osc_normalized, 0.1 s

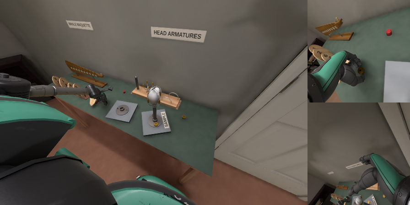R 487 -143 646, 2 98 -20, 100 -3 -3, 96, tips 15 -12 123, 21 106 124, 4 106 125, -13 107 122, -28 104 102. L 425 648 21, 0 0 -100, -63 -77 0, 32, tips 15 -22 124, 24 -69 126, 6 -70 125, -10 -40 66, -21 -39 60. Base. Head 27 43. Camera 104 37 597, 60 33 -73, 45 -89 -3

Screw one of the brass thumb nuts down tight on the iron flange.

[0.000, 0.000, 0.000, 0.000, 0.000, 0.000, -1.00, 0.000, 0.000, 0.000, 0.000, 0.000, 0.000, 0.000, 0.000, 0.000, 0.000, 0.000, 0.000, 0.000, 0.000, 0.000, 0.000, 0.000, 0.000, 0.000, 0.000, 0.000, 0.51, 0.000, 0.000, 0.000, 0.000, 0.009, 0.000, 0.000, 0.007, 0.000, 0.000, 0.000, 0.000, 0.000, 0.000, 0.000, 0.000, 0.000, 0.000, 0.000, 0.000]
